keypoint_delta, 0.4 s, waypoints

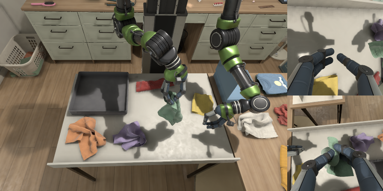R 141 574 363, 2 87 -49, -100 0 -3, 0, tips 0 -5 146, 12 5 149, -12 15 145. L 349 761 340, -48 86 -18, -87 -43 27, 6, tips 0 12 146, 12 -11 147, -12 -11 147. Base. Camera 868, 3 83 55, 100 -3 0

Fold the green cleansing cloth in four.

R500486536499497497499497497t500508497i500489496m500500500 L508502494488491502495500507t500500500i500500500m500500500 B500500500
